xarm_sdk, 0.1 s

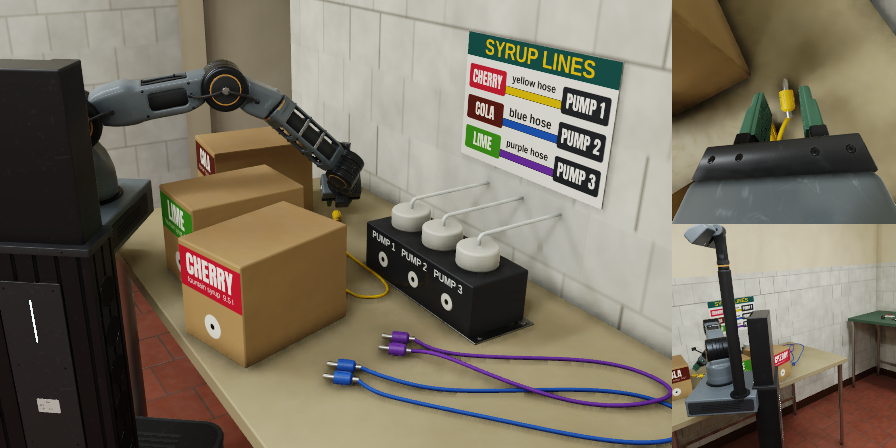R 389 -513 70, 73 16 -66, 23 -97 1, 36. Base. Camera -1385 -701 751, 92 10 -39, 11 -99 0
arm.set_servo_cartesian([389.3, -512.6, 69.5, 179.2, -48.7, 13.7])
arm.set_gripper_position(323)
base.move(0.0, 0.0, 0.0)

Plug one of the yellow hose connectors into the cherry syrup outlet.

arm.set_servo_cartesian([393.1, -511.3, 50.3, 179.9, -49.3, 13.1])
arm.set_gripper_position(251)
